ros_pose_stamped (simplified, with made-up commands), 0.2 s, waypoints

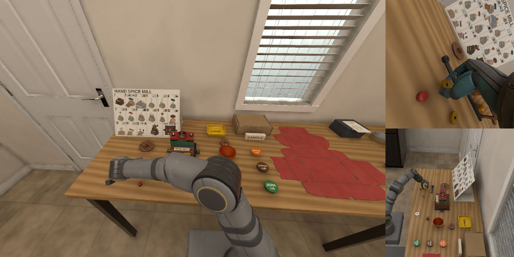R 356 415 29, 4 -17 -98, 97 26 0, 13, tips 13 20 105, 13 54 106, 5 37 57. Base. Camera 25 165 571, 78 5 -63, 6 -100 0
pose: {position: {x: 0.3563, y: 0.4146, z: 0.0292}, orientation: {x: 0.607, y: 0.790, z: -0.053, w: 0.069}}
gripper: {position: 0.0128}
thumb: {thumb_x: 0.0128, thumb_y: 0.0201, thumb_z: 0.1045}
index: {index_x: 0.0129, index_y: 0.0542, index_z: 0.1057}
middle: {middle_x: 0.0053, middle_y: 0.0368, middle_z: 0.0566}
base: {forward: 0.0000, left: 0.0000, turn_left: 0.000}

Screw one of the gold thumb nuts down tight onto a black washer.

pose: {position: {x: 0.3769, y: 0.3989, z: 0.0756}, orientation: {x: 0.621, y: 0.779, z: -0.054, w: 0.068}}
gripper: {position: 0.0000}
thumb: {thumb_x: 0.0129, thumb_y: 0.0253, thumb_z: 0.1034}
index: {index_x: 0.0136, index_y: 0.0487, index_z: 0.1044}
middle: {middle_x: 0.0052, middle_y: 0.0368, middle_z: 0.0561}
base: {forward: 0.0000, left: 0.0001, turn_left: 0.000}
